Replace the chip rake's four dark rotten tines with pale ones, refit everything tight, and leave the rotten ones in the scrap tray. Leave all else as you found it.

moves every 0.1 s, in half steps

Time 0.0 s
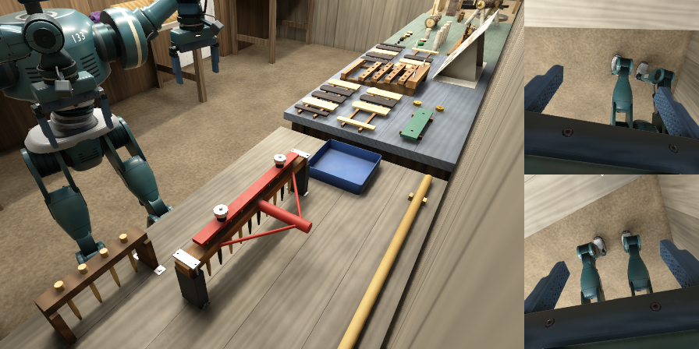C537 R398596412499600500427499431110e331550380 L454587478500600499427499432110e453533554

hold
B502502500
B506506501
B513512502
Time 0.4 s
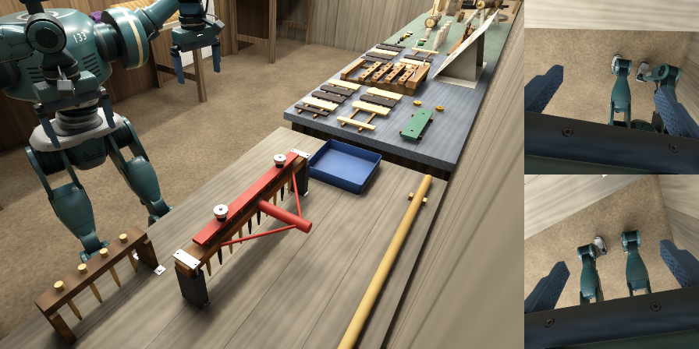C537 R400596412499600500427500431110e333550380 L456587478500600499427499432110e455533554

B520518503
B526524503
B530528504
B534532505
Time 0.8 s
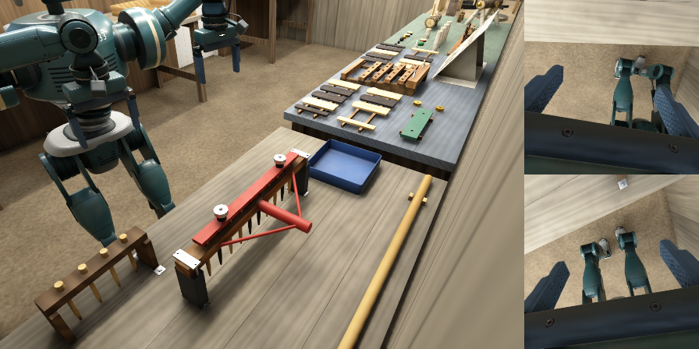C537 R417596411499600500428500430110e348550379 L472587478500600499428499431110e468533554

B537534505
B538536505
B538536505
B538536505
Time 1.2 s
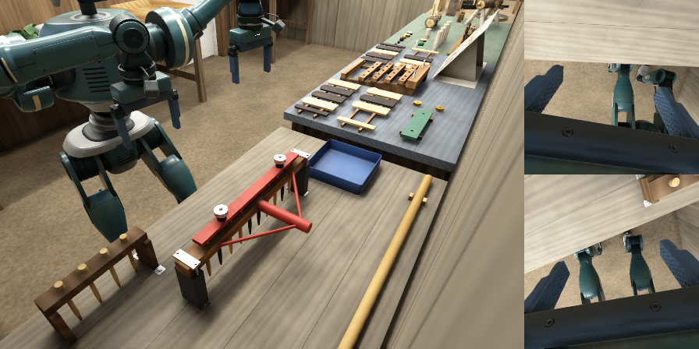C537 R441596411499600500429499429110e371550378 L495587479500600499429499430110e489533554

B536534505
B532530505
B528526504
B524522503
